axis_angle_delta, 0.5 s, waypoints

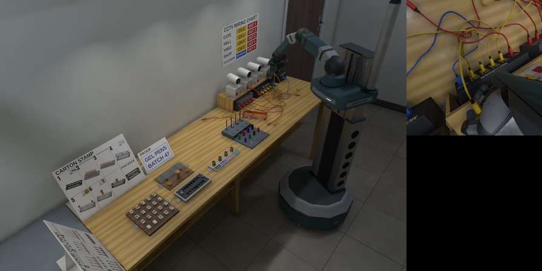R 26 -712 135, -44 -69 -57, 59 25 -77, 14, tips 17 26 106, 17 68 108, 7 43 72. Base. Camera 1322 1300 1243, -25 -77 -59, -94 35 -6

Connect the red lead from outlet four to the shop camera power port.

position: -0.5 4.6 2.3; rotation: -0.60 -0.41 -0.68 0.2; gripper: 1.4; thumb: 0.0 -0.1 0.0; index: 0.0 -0.1 0.0; middle: 0.0 0.1 0.2
